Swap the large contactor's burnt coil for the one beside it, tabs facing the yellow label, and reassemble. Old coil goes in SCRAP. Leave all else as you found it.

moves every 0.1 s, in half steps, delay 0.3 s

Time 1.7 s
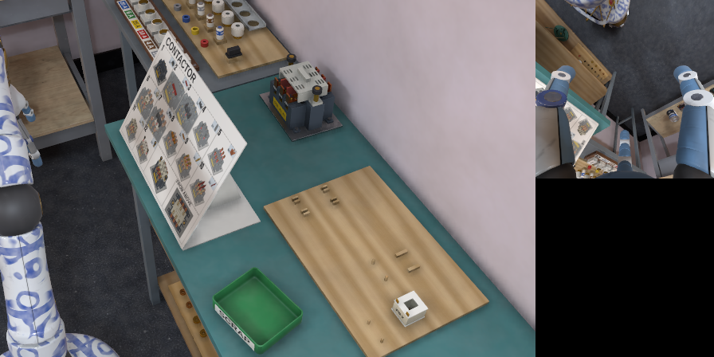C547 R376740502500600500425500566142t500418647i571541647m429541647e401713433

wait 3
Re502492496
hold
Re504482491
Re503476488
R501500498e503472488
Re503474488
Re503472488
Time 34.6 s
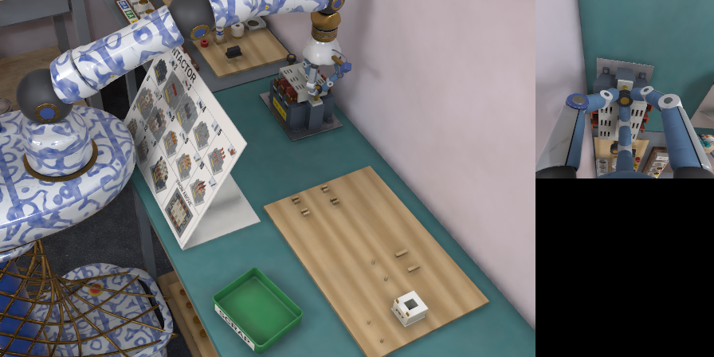C547 R542750570500600500400500494019t500482646i516508646m485509645e470679533

R500500500500532500500t500499500i500501500m499500500
R498500499500552500500t500499500i500501500
R500500500500570500500t500499500i501501500m498500500
R500498500501590498500t500499500
R500498500501606498500
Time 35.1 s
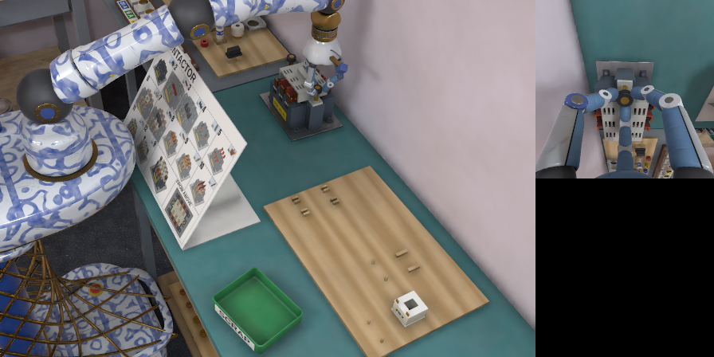C547 R542750570500600500401500516023t500480646i517509646m484510646e470679534

R498498499501612498500
R500498500500614500500i501501500m499500500
R500500500500614500500
R500500500500614500500
R500498500501614498500t500499500
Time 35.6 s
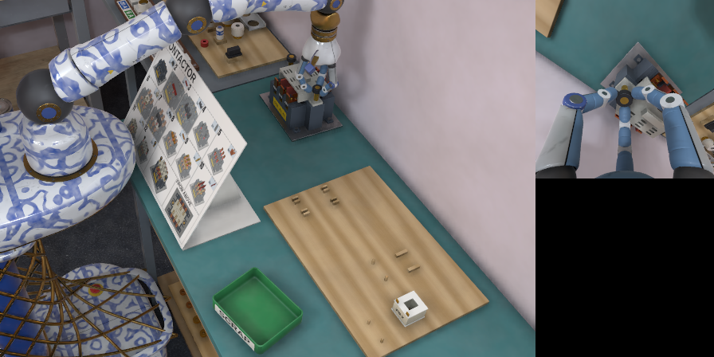C547 R542749570500600500456500590025t500479646i518510646m483510646e468678536

R500498500501612498500i500501500m499501500
R500500500500612500500m499501501
R500500500500614500500e492502518
R500500500501614498500t500499500
R498498499501614498500
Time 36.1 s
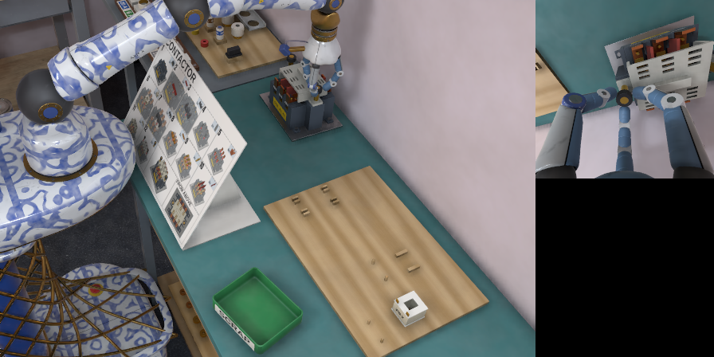C547 R542749570500600500555500584027t500478646i519511647m481511646e467678539

R499498497501614498500
R500498500501614498500
R500500500500612500500
R500500500500612500500
R502500501501614498500
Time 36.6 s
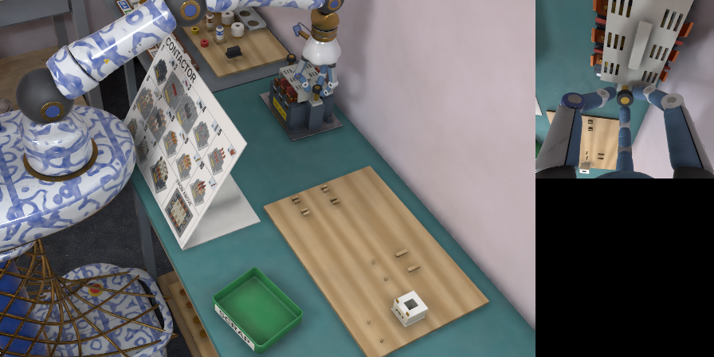C547 R542749570500600500600500494028t500477646i519511647m481511647e465678543

R500500500501612498500
R501500498501598498500
R500498500501578498500
R500498500500546500500
hold
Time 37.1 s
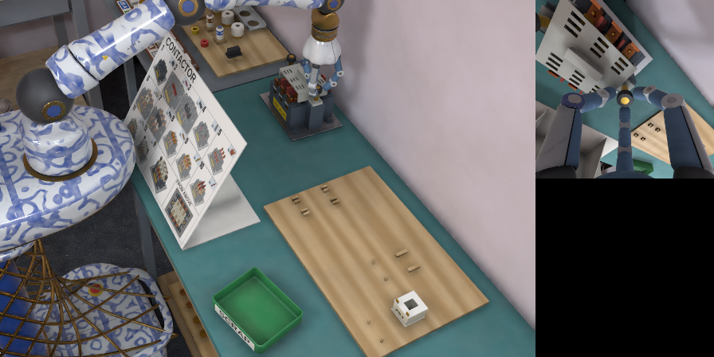C547 R542750570500600500549500413028t500477646i519511647m481511647e465679546

R501500498500502500500
hold
hold
R500500500500492500500t500502500i498499500m503498500
R500500500500482500500t500504500i496497500m505497500
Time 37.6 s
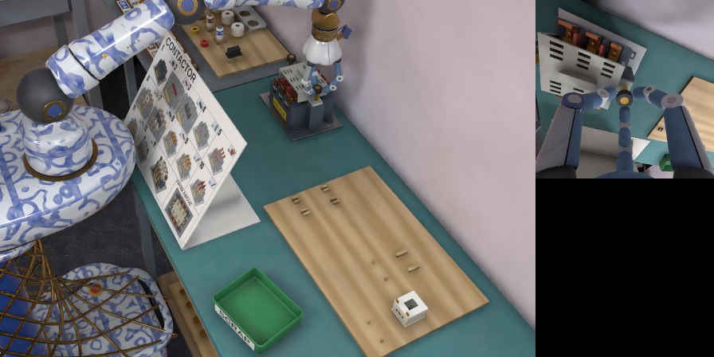C547 R542749570500600500530500405028t500477646i519511647m481511647e464679546

R500500500500470500500
R500500500500456500500t500504501i496497500
R500500500500436500500t500501499i497498498m504498498
R500500500499418502500t500506497i491494495m511495495
R500500500499404502500t500511494i485491491m517492491
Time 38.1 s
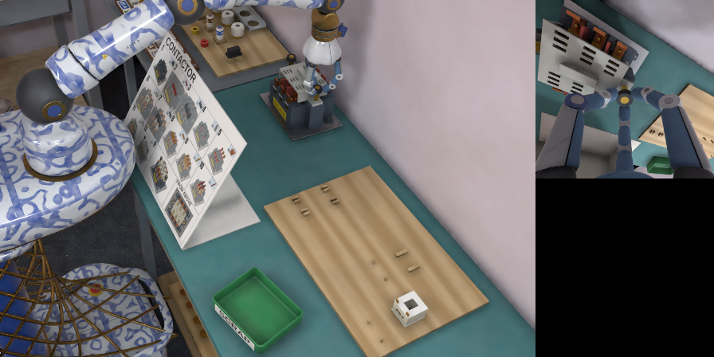C547 R542749570500600500549500413022t500481647i516510647m483509647e465679546

R499500502500396500500t500512494i484490491m518492490
R497498501500392500500
R499498502499392502500t500511495
R500498500499392502500i485489491
R498498499499390502500
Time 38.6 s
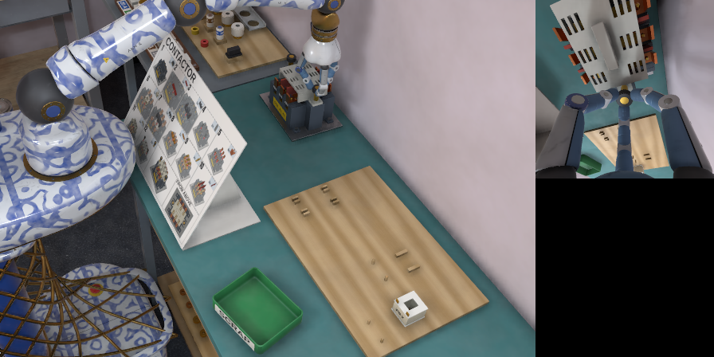C547 R542750570500600500598500482019t500482645i515510646m485508646e465678543

R498498499499390502500
R500498500499392502500
R498498499499392502500
R498498499499390502500
R498500499499390502500
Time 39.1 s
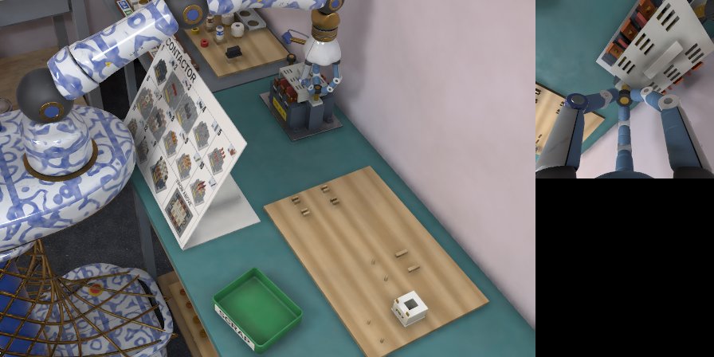C547 R542750570500600500568500573019t500482646i515509646m485508646e467678540

R498500499500392500500
R498498499501392503500
R500498500499390502500
R500500500500390500500
R498500499500392500500
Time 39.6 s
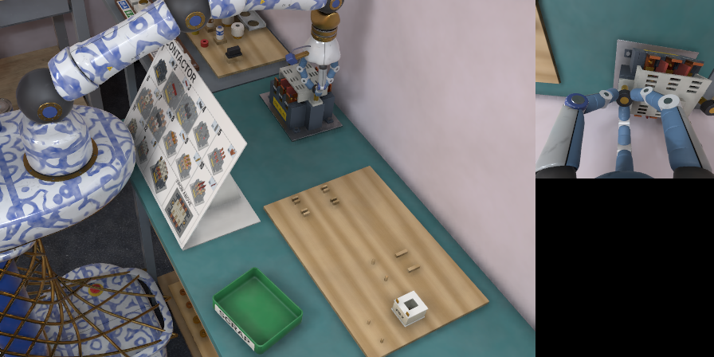C547 R542749570500600500475500597019t500482646i515509646m485508646e468678537

R500500500499392502500
R500500500499394502500i486490492m517494492
R500500500500404500500
R500500500500422500500
R500500500500454500500
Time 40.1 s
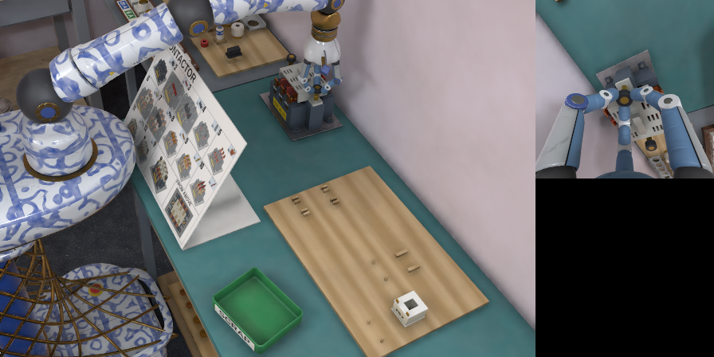C547 R542749570500600500405500531019t500482646i515509646m485508646e470679534

hold
hold
R500500500500500500500
hold
R500500500500502500500t500509496i488492494m512494494
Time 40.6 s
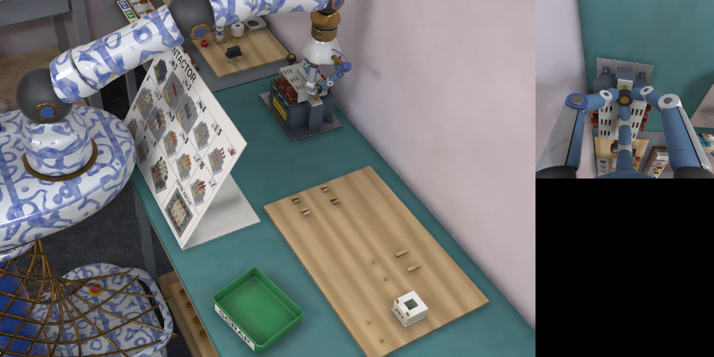C547 R542749570500600500400500494019t500482646i516508646m486509646e470679533

R500500500500516500500t500503499i496497498m504498498
R500500500500532500500t500499500i500501500m499500500
R500500500500552500500t500499500i501501500m499500500
R500500500500570500500t500498500i501501500m498501500
R500500500501590498500e491494516
R501500498501604498500
R500498500501612498500
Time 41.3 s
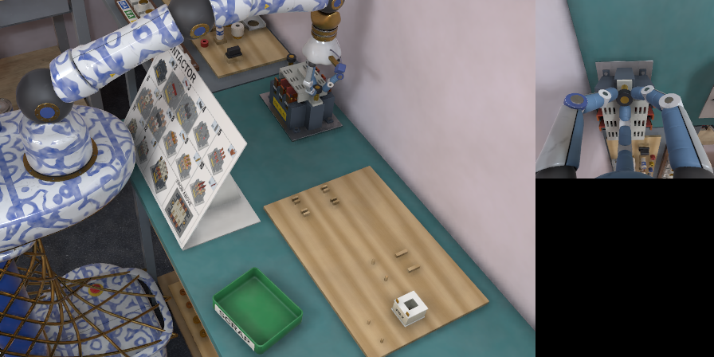C547 R542749570500600500403500523023t500480646i518509647m484510647e470679534

R501498498500614500500i501501500m498501500
R500498500500614500500
R500500500500614500500t500499500i501501500m498501500
R498498499500614500500i501501500
R499498497500614500500
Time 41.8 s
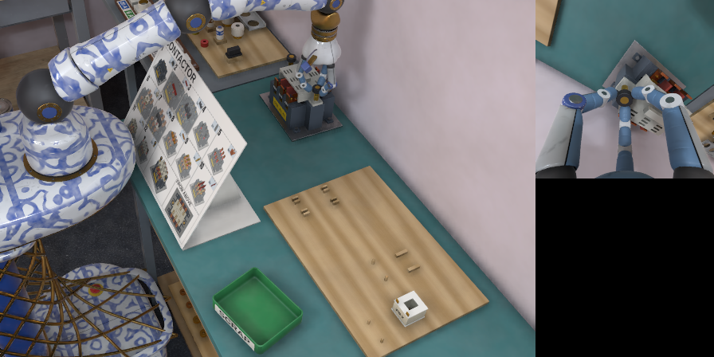C547 R542749570500600500465500594026t500479646i518510647m482511647e468678537

R500500500501612498500
R500500500501612498500
R500498500500614500500
R500498500500614500500
R500500500501614498500
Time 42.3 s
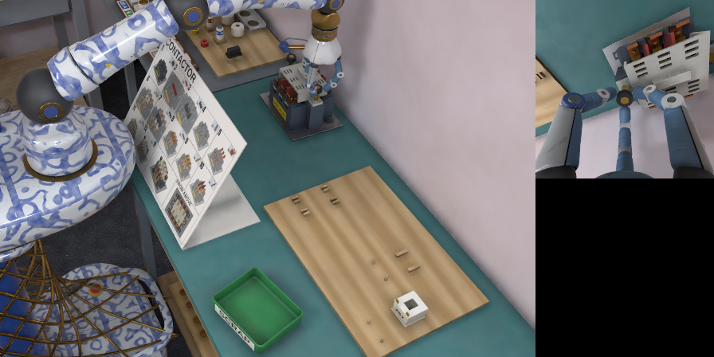C547 R542749570500600500563500577028t500478646i520511647m481512647e466678540

R500500500501614498500
R500498500501614498500
R500500500500614500500
R500500500500612500500
R500500500501610498500
